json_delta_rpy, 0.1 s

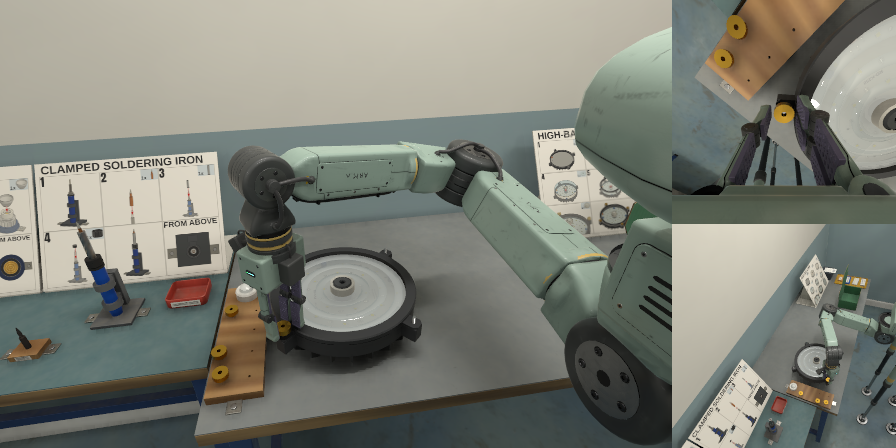R 467 367 102, 0 0 -100, 72 -70 0, 32. Base. Camera 51 324 493, 88 -11 -47, -14 -99 -4

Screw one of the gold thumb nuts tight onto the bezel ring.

{"arm": {"rotation": {"roll": 0.0, "pitch": 0.0, "yaw": 11.9}}}
